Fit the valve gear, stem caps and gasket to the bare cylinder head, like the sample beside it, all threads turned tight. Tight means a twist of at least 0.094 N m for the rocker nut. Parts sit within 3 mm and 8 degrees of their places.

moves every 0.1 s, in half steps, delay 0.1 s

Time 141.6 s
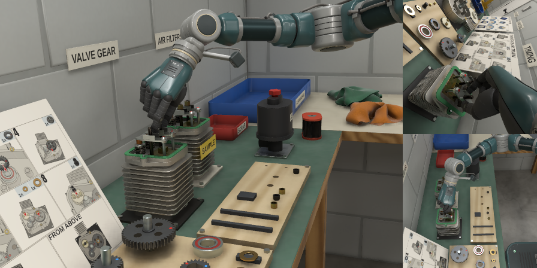C516 R476561478466593514462500408007t515532624i515563625m507545563r490542556l478542551e575519521

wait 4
Rt500506498i501494498r500501500
Rt500502500i500498500r500501500
Rt500499500i500501500r500499500
Rt500499500i500501500r500499500
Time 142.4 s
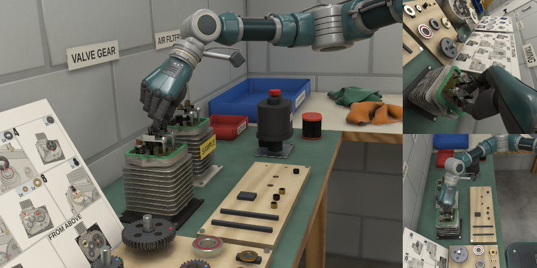C516 R476561478466593514462500408007t515532624i515563625m507545563r490543556l478542551e575519521

Rt500498500i500502500
Rt500498500i500502500
hold
Rt500498500m500498503r500500503l500498503
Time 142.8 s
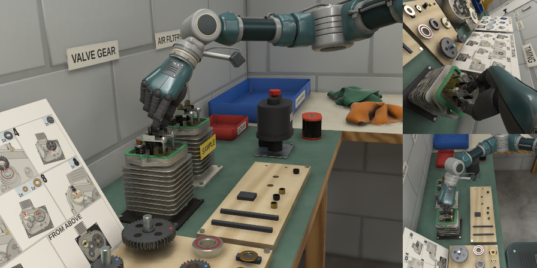C516 R476561478466593514462500408011t515529624i515566625m507545563r490542556l478542551e575519521

Rt500498500m500498507r500499504l500499503
Rm500498507r500499507l501498506
R502496496m500500504l500500504
R504480495m500500502r500499504l500500503e501486504
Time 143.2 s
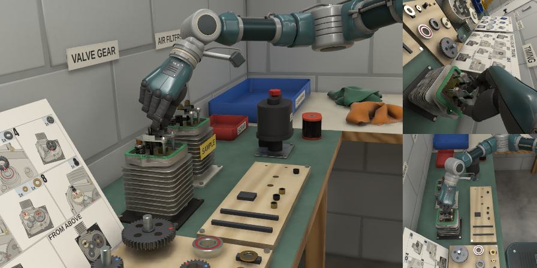C516 R477561478466593514462500408012t515527624i515566625m507542570r490541562l478540556e575519521

R507460495500502500500m500500502r500500502l500500502
R521450495498510501500r500500502
R535454495496522501500m500500502
R544470493493528500500m499500502l501500501
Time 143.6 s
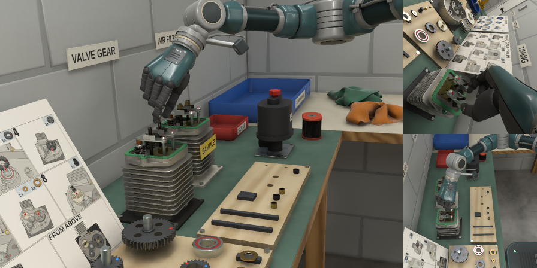C516 R478554478467593515459500409012t515527624i515566625m507542571r490540565l478540558e577515523

R541484493494528499500r500500501
R527496493496518498500m500501501l501499501
Rm500501501
Rm500501501
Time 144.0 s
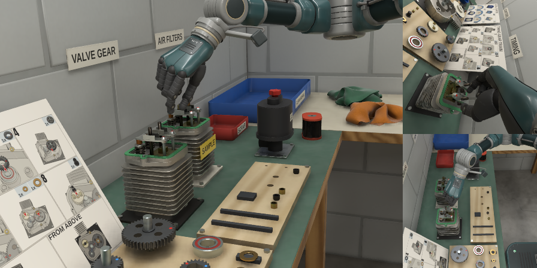C516 R486550477470594517443496418012t515527624i515566625m506543573r490540566l479539559e584513527

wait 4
R503500498
hold
hold
hold
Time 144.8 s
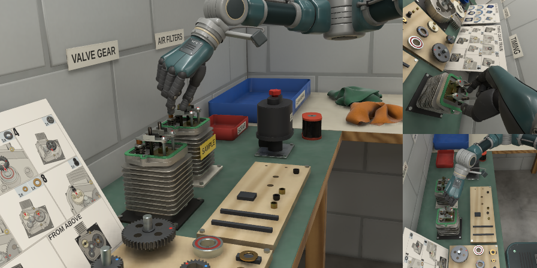C516 R486550477470594516443496418013t515527624i515566625m506543574r490540566l479539559e584513527

Rt500499500i499502500
Rt500491502i499512502
Rt500477502i499523502
Rt501470500i500532499
Rt501470497i501525497
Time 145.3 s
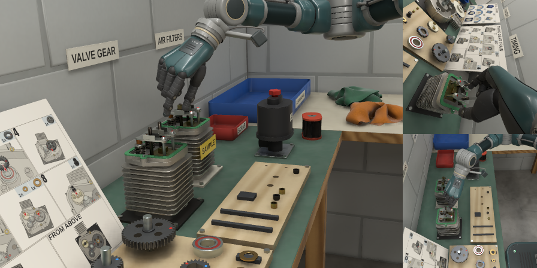C516 R486550477470594516443496418036t514512627i514584628m506543574r490540566l479539559e584513527

Ri501516496
hold
hold
hold
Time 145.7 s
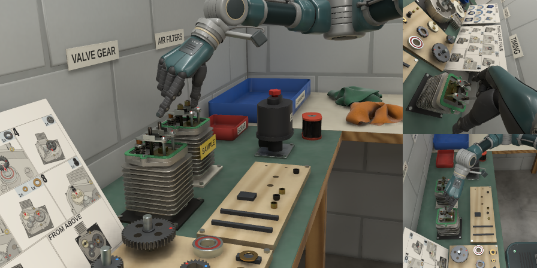C516 R486550477470594516443496418069t515488623i515601625m506543574r490540566l479539559e584513527

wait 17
R518498497497516500500t500510501i500495500
R535498495494530499500t500515501i500490500
R550502492493542500500t500514499i500491500
R553510492490546500500t500511493i500495498
